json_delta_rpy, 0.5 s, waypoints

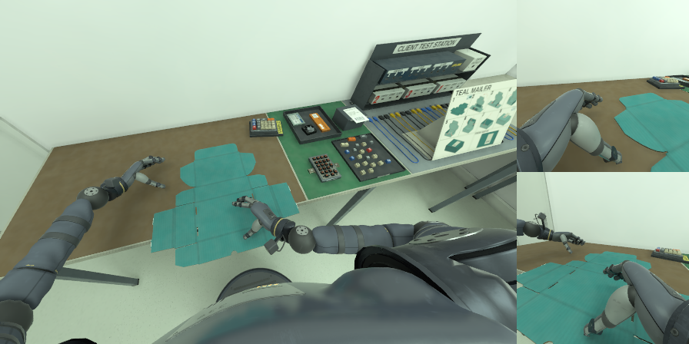R 350 -17 842, 21 67 -71, 93 8 36, 96, tips 15 -13 123, 21 106 124, 4 106 125, -13 107 122, -28 104 102. L 622 255 853, 16 -72 -67, -96 4 -28, 96, tips 15 12 123, 21 -106 124, 4 -106 125, -13 -107 122, -28 -104 102. Base. Head -15 54. Camera 121 -19 1426, 57 -15 -81, -26 -97 0

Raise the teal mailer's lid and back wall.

{"right": {"position": {"x": -18.7, "y": 17.9, "z": -23.0}, "rotation": {"roll": 4.5, "pitch": -8.6, "yaw": 1.2}, "thumb": {"thumb_x": -0.1, "thumb_y": 0.1, "thumb_z": -0.2}, "index": {"index_x": 0.0, "index_y": -0.1, "index_z": 0.0}, "middle": {"middle_x": 0.0, "middle_y": -0.1, "middle_z": 0.0}, "ring": {"ring_x": 0.0, "ring_y": -0.1, "ring_z": 0.0}, "little": {"little_x": 0.0, "little_y": -0.1, "little_z": 0.0}}, "left": {"position": {"x": 49.7, "y": -18.1, "z": -15.0}, "rotation": {"roll": -14.8, "pitch": 2.2, "yaw": -4.2}, "thumb": {"thumb_x": 0.0, "thumb_y": 0.1, "thumb_z": -0.1}}, "base": {"forward": 0.1, "left": 0.0, "turn_left": 0.0}}
